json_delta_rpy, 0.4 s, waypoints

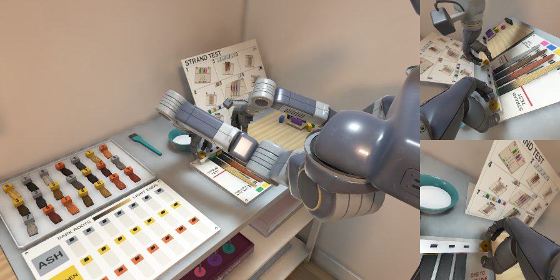R 581 -158 61, 0 0 -100, 89 -46 0, 41, tips 12 18 124, 25 75 126, 5 74 125, -10 42 58, -22 40 52. L 583 30 65, 0 0 -100, -16 99 0, 34, tips 16 -21 124, 24 -71 126, 6 -71 125, -10 -41 58, -22 -41 52. Base. Camera -43 627 692, 58 -59 -56, -70 -72 3

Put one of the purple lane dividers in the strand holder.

{"right": {"position": {"x": -21.5, "y": -83.6, "z": 2.1}, "rotation": {"roll": 0.0, "pitch": 0.1, "yaw": 8.8}, "grip": 0.63, "thumb": {"thumb_x": 2.8, "thumb_y": -8.8, "thumb_z": 0.5}, "index": {"index_x": -0.2, "index_y": 9.4, "index_z": -0.2}, "middle": {"middle_x": 1.0, "middle_y": 11.0, "middle_z": 0.0}, "ring": {"ring_x": 0.0, "ring_y": -2.3, "ring_z": 8.3}, "little": {"little_x": 0.2, "little_y": -1.6, "little_z": 6.2}}, "left": {"position": {"x": -22.5, "y": 86.3, "z": 89.6}, "rotation": {"roll": 0.0, "pitch": -0.2, "yaw": 22.1}, "grip": 0.38, "thumb": {"thumb_x": 0.0, "thumb_y": 0.1, "thumb_z": 0.0}, "index": {"index_x": 0.0, "index_y": -0.7, "index_z": 0.0}, "middle": {"middle_x": 0.3, "middle_y": -2.0, "middle_z": 0.0}, "ring": {"ring_x": 0.0, "ring_y": 0.0, "ring_z": 7.0}, "little": {"little_x": 1.1, "little_y": 1.3, "little_z": 7.2}}, "base": {"forward": -0.1, "left": 0.0, "turn_left": 0.0}}
